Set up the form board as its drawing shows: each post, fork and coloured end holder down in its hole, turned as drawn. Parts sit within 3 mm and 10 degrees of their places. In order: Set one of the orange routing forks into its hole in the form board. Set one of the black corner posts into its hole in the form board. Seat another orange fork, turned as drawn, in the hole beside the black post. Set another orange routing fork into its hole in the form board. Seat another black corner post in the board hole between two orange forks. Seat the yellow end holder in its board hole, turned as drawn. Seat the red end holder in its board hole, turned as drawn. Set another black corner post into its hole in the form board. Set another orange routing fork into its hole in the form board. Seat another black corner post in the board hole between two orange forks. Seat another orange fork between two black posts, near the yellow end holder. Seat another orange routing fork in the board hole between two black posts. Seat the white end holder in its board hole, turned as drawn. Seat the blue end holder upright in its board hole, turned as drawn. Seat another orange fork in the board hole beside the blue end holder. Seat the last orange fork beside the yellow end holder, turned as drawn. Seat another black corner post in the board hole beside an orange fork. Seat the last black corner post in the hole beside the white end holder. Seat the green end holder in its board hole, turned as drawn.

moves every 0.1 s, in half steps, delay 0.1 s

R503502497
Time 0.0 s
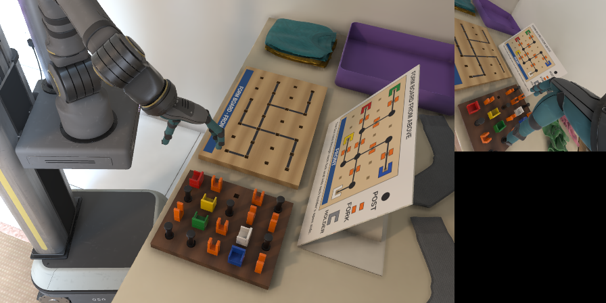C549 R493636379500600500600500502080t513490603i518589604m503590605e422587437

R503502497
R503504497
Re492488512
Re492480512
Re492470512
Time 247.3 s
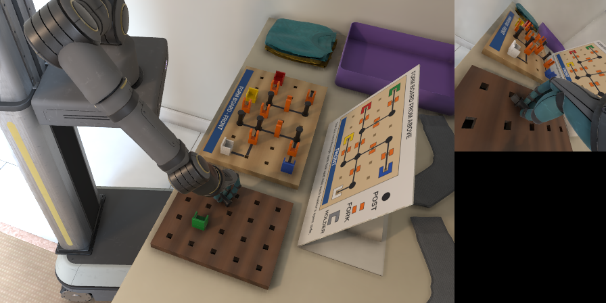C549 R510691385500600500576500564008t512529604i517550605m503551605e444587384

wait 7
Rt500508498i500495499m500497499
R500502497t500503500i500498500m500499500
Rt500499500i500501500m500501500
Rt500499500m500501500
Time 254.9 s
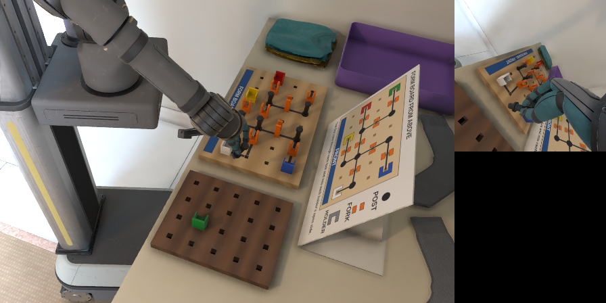C549 R518666403527596491530500595005t513531604i518546605m503551605e443571394

R510504531493482469500
R510504531495482468500
R510506531495482468500
R510508531495482468500
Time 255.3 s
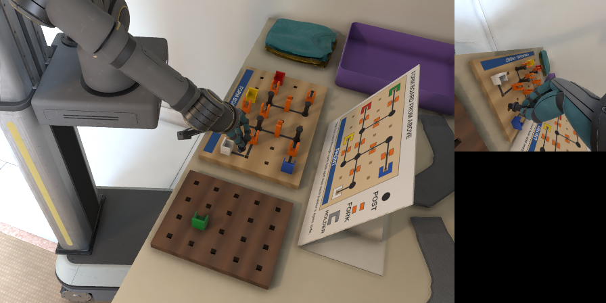C549 R520666408544589491520500598005t513531604i518546605m503551606e437574392

R510510531496482469500i500498500m501495498
R508514529496482469500e466554472
R510518528497482468500e465568467
R509522525499482469500e463580466
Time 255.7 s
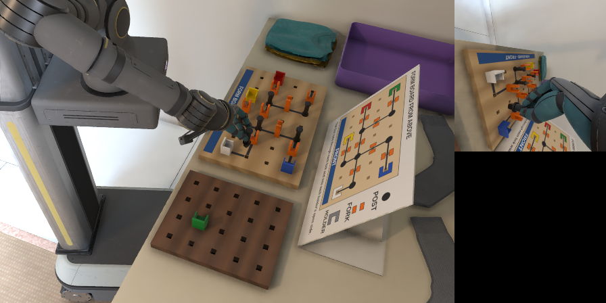C549 R522667414561579494510500600005t513530604i518546605m503550605e432581388

R509526522500482467500e463590469
R506534517500482470500e469596474
R505542513500484470500e470600480
R502552507e482590487
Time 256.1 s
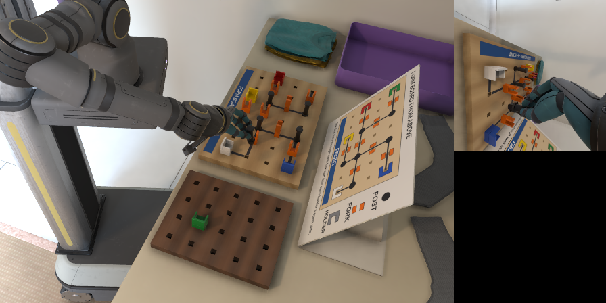C549 R524671418574567501499500600005t513530604i518546605m504550605e425596382

R501558501e490576490
R500552500500498497500e500554494
R500542497e503538497
R501526499
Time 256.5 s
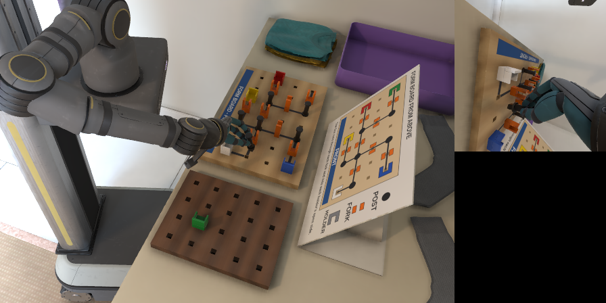C549 R524679419579562503496500600005t513530604i518546605m504550605e422610380

hold
hold
hold
R501502496499496507500e511488497
R500504494499490513500
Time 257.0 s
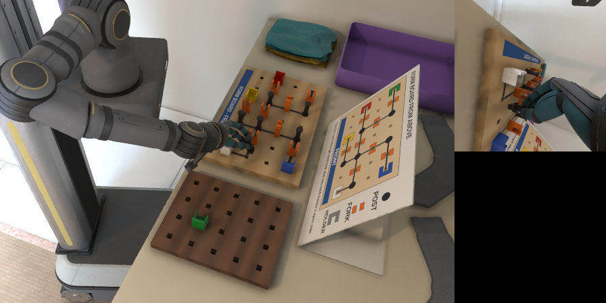C549 R524681419579562503496500600005t513530604i518546605m504550605e422613380

R501504493498486520500
R503504494498484526500
R504502496497482527500
R506502497495482526500
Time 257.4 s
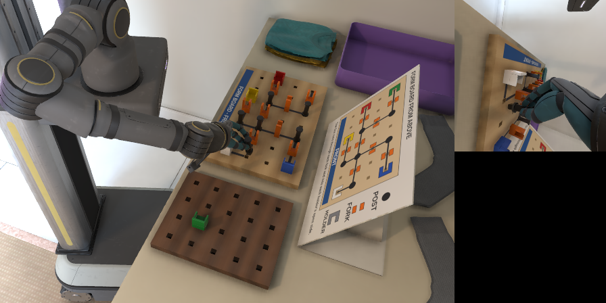C549 R523681419572569507490500599005t513530604i518546605m504550605e427610379

R506504497495484523500e554472498
R503506497496488519500
R503506497499492513500
hold
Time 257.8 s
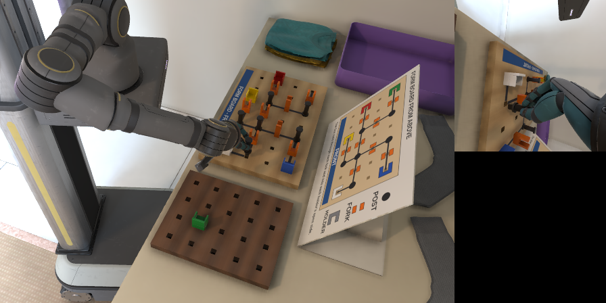C549 R524682419561578512480501598005t513530604i518546605m504550605e435605379

hold
hold
hold
R500506497500498500500
R500510497500494500500
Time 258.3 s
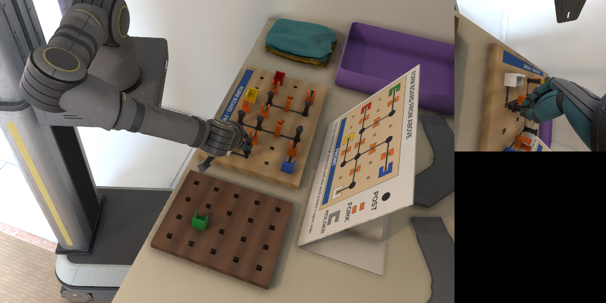C549 R524682419559580513478500598005t513530604i518546605m504550605e437605378

R501514496500492500500
R503516497
R503516497
R501516499
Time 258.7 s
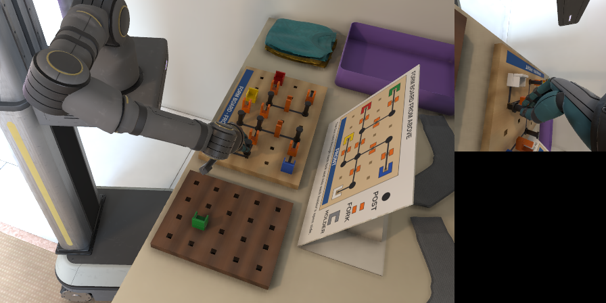C549 R524684419559580515475500597005t513530604i518546605m504550605e438606378

R501516499
R501516499
R503516497
R500518497
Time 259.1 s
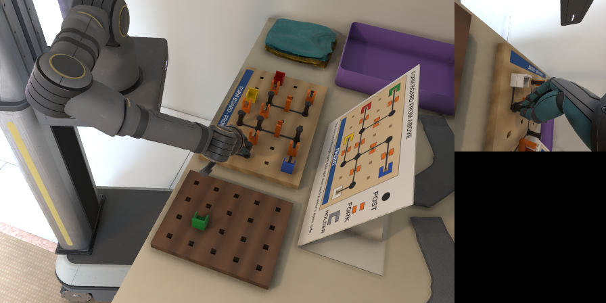C549 R524686419559580515475500597005t513530604i518546605m504550605e438608378

R500516497
hold
hold
R503504497t500507498m500495497
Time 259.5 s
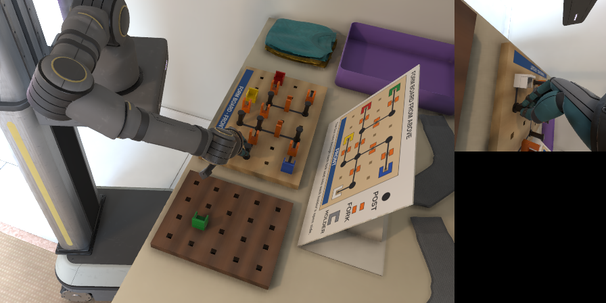C549 R523688419559580515475500597005t512530604i518545605m503550605e439609378

hold
Rt500509497m500494497
Rt500506498m500496498
Rt500502500m500498500
Rt500499500i500501500m500501500
Rt500498500i500502500
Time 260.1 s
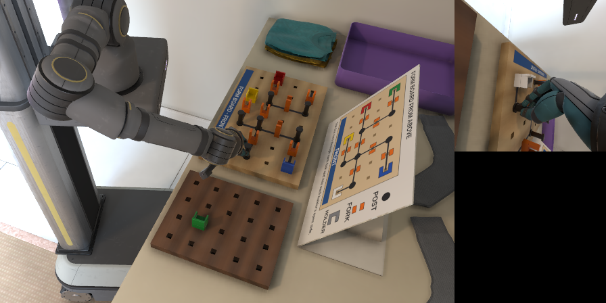C549 R524688419559580515475500597005t512530604i518545605m503551605e439609378

Rt500498500i500503500m500502500
Rt500497500i500503500m500502500
R501502499t500494500i500508500m500506500
Rt501491500i500511500m500508500
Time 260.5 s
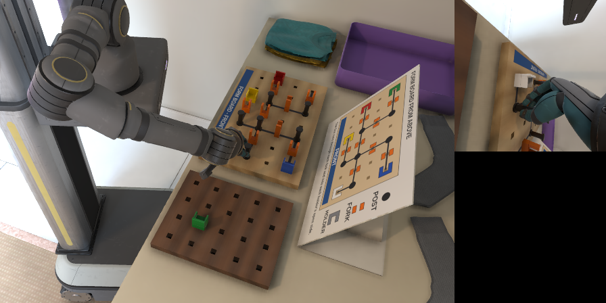C549 R524688419559580515475500597010t512528604i518548605m503553605e439609378

Ri500510500m501506500
hold
hold
hold
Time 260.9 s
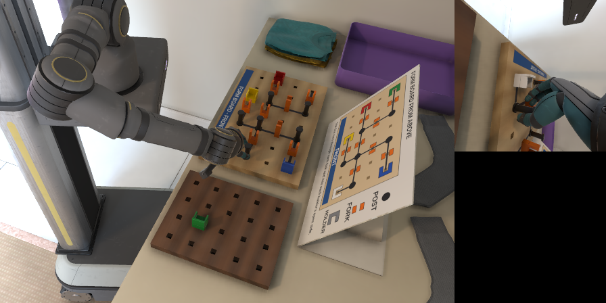C549 R524688419559580515475500597027t513520604i518559605m504560605e439609378

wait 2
R503478497
R503456497500506503500
R501448496499518504500
R498460496500530506500t500497500i500503500m500503500
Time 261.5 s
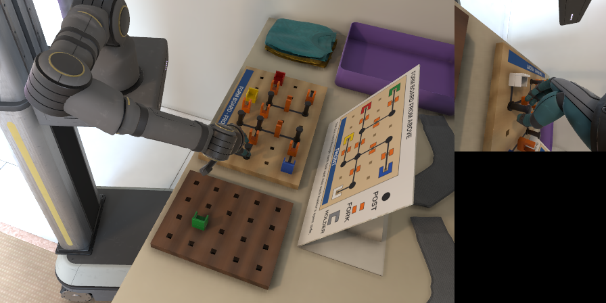C549 R524683419558580514476500597027t513519604i518559605m504560605e438607378

R498474493500538506500t500496500i500504500
R497480489500542506500
R497484486499542507500
R495486482500542508500
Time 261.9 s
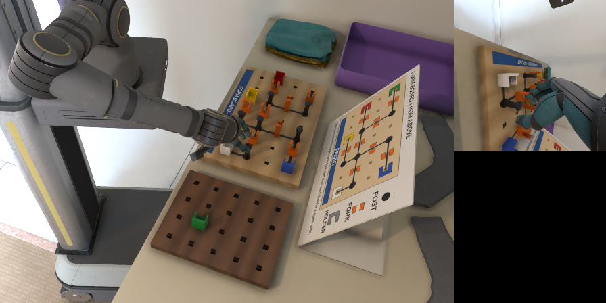C549 R523678417557582502497500600034t512516604i518563605m504562605e434600380

R495488479500542508500
R493490478502544507500
R495492476502544507500
R495494476502544507500
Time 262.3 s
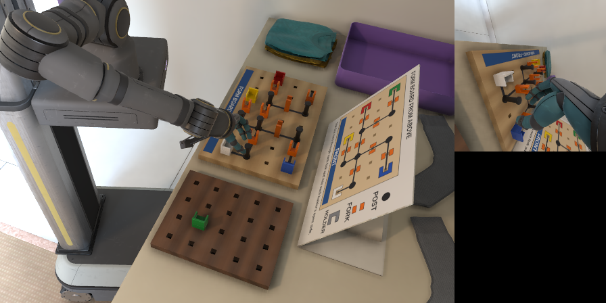C549 R522676414552585488522500598034t512516604i518563605m504563605e431592383

R495496476502542507500
R493498475503542506500
R493500475505544507500
R495500473505544507500
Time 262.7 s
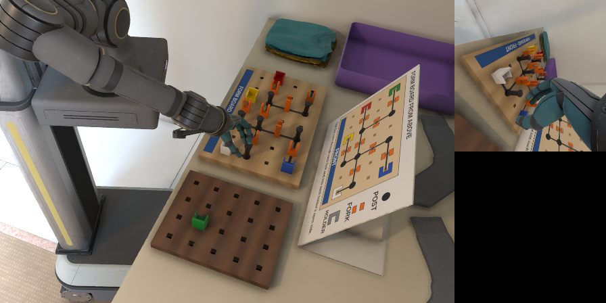C549 R521675410545587477545500589034t512516604i518563605m504563605e430586386

R495502473505544507500
R493502475503542506500
R493502475504542504500
R493502475504542504500
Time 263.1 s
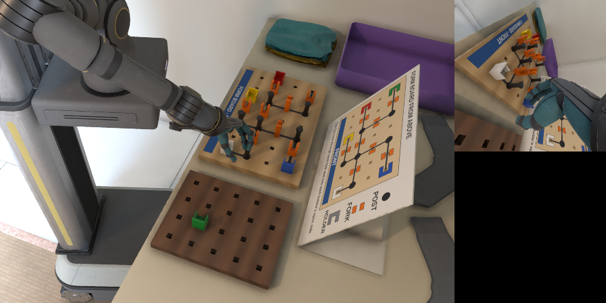C549 R519675406535589470566500576034t512516604i518563605m504563605e431580389

R495502473506544505500
R495502473506544505500
R492502473506544505500
R492502473507542504500
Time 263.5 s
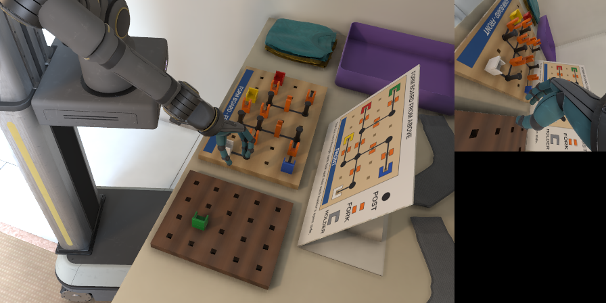C549 R517675402524591465582500557034t512516604i518563605m504563605e433575392

R492502473507542504500
R493504475507542504500e522476518
R493504475506544503500
R492502473506544503500
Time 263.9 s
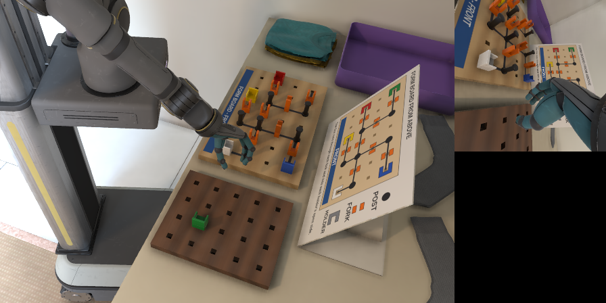C549 R515675398513592464593500536034t512516604i518563605m504563605e436571395

R493502472507544501500
R492502473507542501500
R492502473507542501500
R492502473507542501500
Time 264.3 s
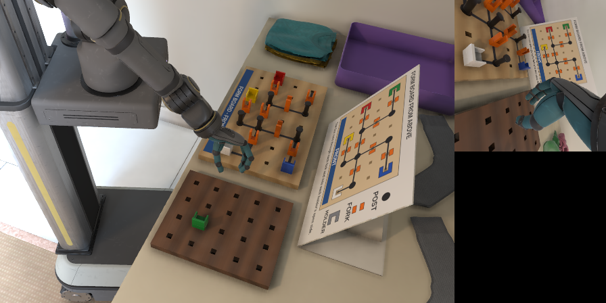C549 R514675394504594466599500511034t512516604i518563605m504563605e438568397

R492502473507544501500
R492502473508544500500
R490502472507544498500e513492509
R490502472507542498500e510494507
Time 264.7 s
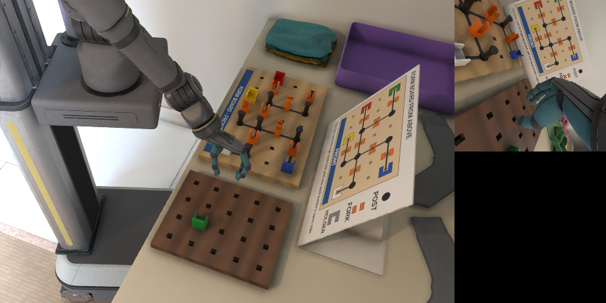C549 R512675390496595470599500487034t512516604i518563605m504563605e442566399

R490504472507542498500e512496505
R489504474507542498500e514494508
R489504474507544498500e513494507
R489502474506544497500
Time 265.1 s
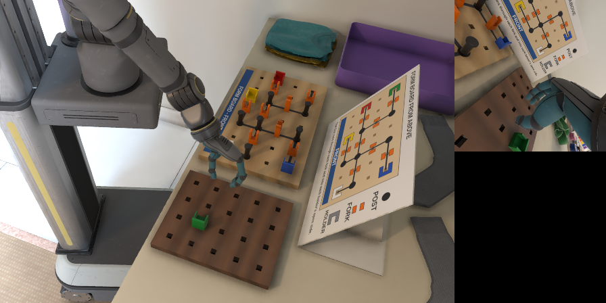C549 R509675386490596476593500463034t512516604i518563605m504563605e443566399

R489502474506544497500
R489504474507544495500
R489504474507542495500
R488504472507542495500
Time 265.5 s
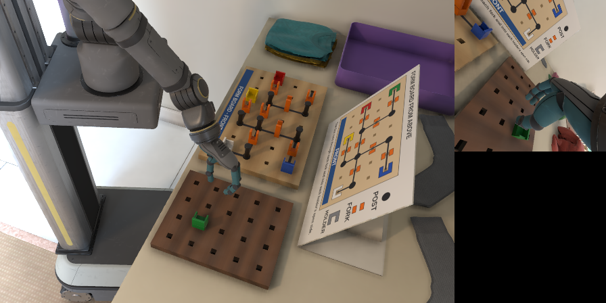C549 R507675382487597482581500441034t512516604i518563605m504563605e444566400

R489504474506542497500e504504498
R488504472504544496500e504506496
R488504475504544496500
R486504474504544493500
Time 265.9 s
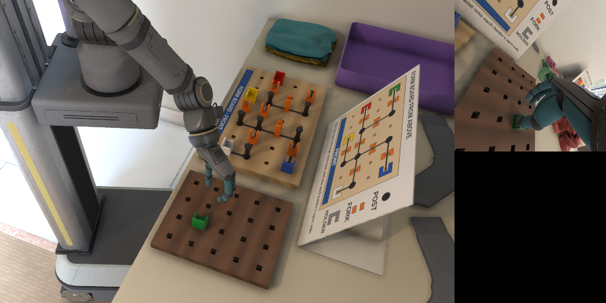C549 R505675378486598488564500423034t512516604i518563605m504563605e445567399

R486506476504542493500
R488506475504542493500
R488506478503542494500
R491506481503544494500e508508491
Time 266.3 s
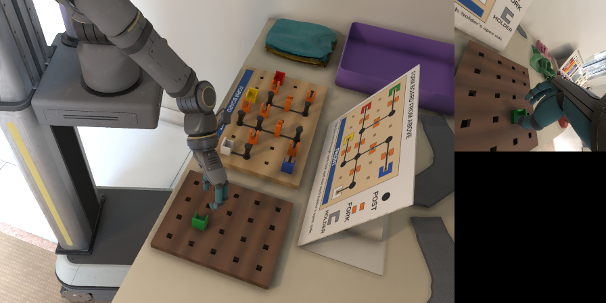C549 R503675375488599494544500410034t512516604i518563605m504563605e445568398

R492506482503544494500e508510491
R491506483503544494500e507510490
R491504483501542493500
R492504485501542493500
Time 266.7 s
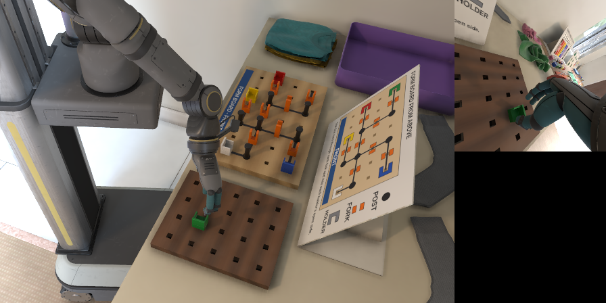C549 R501676372490600498520500402034t512516604i518563605m504563605e446570396

R494506486501542493500
R495506487501544493500
R494506489498544493500
R494506489498544493500e512510492
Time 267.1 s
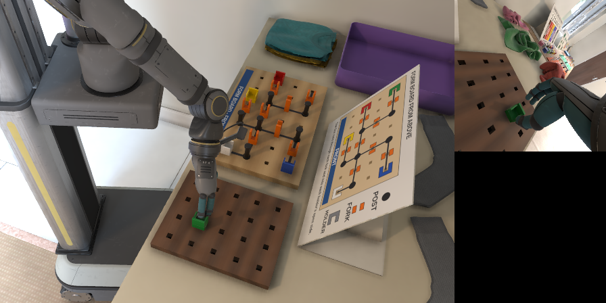C549 R500676370495600500496500400034t512516604i518563605m504563605e448572394

R493506490498542493500e511512491
R495506490498540493500e510512493
R494510489498532496500
R494512486500520497500
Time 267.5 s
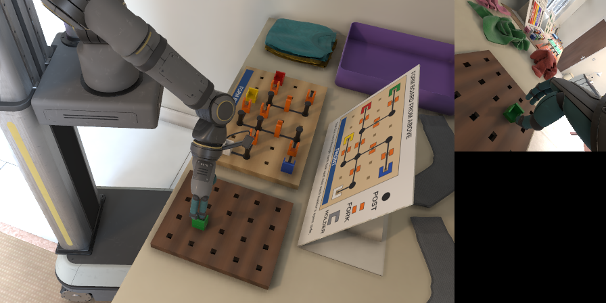C549 R499677369499600500472500404034t512516604i518563605m504563605e449574392

R494512489
hold
hold
hold
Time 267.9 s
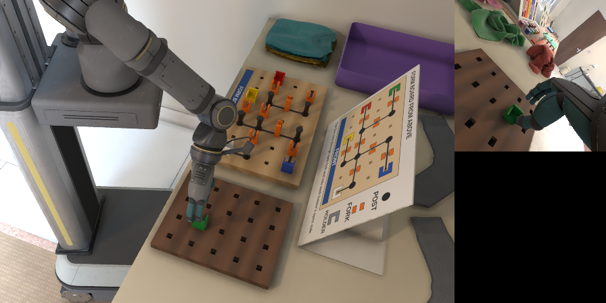C549 R498678368500600500466500406034t512516604i518563605m504563605e450576391

R501520499
R501536499
R501554499
R501560499500500500500
R501558499
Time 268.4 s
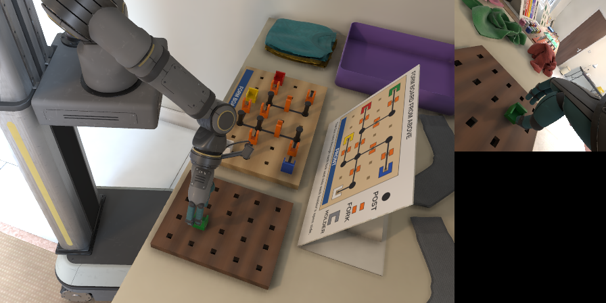C549 R498682368500600500466500406034t512516604i518563605m504563605e451579390

R501548499t500504500i500498500m500497500
R501536499t500506500i500496500m500495500
R501524499
Rt500505500i500496500m500495500
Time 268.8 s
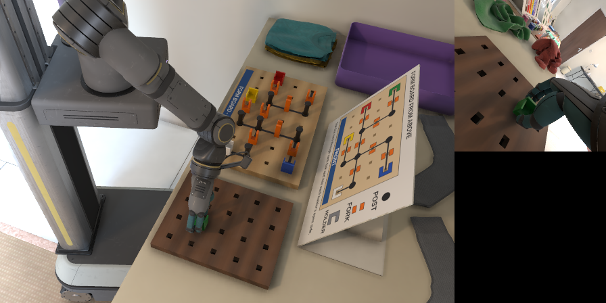C549 R498690368500600500466500406030t513518604i518562605m504560605e454584387

Rt500504500i500496500m500495500
Rt500499500i500496500m500495500
R501504499i500496501m499500500
Rt500504499i499500500m500499499
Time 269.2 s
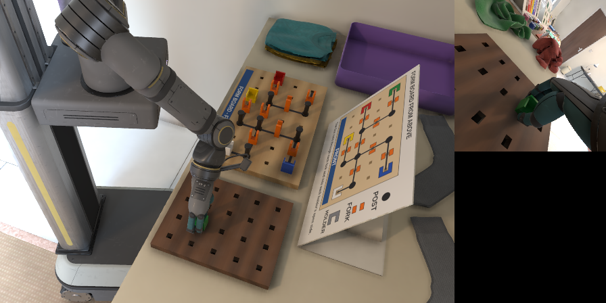C549 R498691368500600500466500406023t513521605i518557605m504556606e455585387

R501502499t501511498i499498499m500498499e499500499
R501492499t501516496i499495498m500496498
R500476497i500493498m500495498
R500454497i500492498m500494498
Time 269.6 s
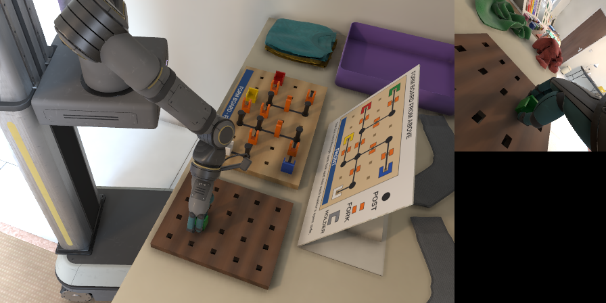C549 R498691368500600500466500406022t513522604i517557605m503557605e454585386

R501434499500498500500
R503428497500484500500
R503432497500468500500e462436541
R500448497500456500500e458444540
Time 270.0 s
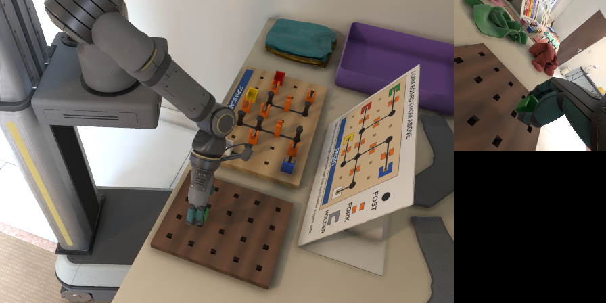C549 R498682368500600500468500405021t513523604i518557605m503556605e451578390

R501462499500452500500e459452538
R501478499500450500500e466462534
R501492499501450501500e471470528
R501500499501450501500e474476522
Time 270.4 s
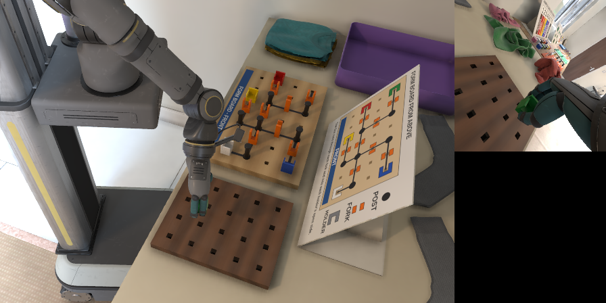C549 R498674368500600500493500400021t513523604i518557605m503556605e444570396

R500502497500450500500
R500502497500450500500
R500502497500450500500
R501504499500450500500e474488514
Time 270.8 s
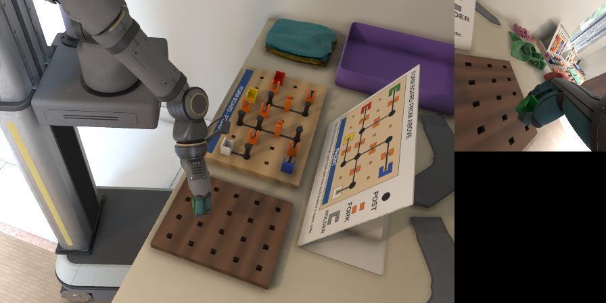C549 R498673368500600500521500402021t513523604i518557605m503556605e440567398

R503504500500450500500
R513504512500450500500t499512497
R522504526501450501500
R533502544501452501500
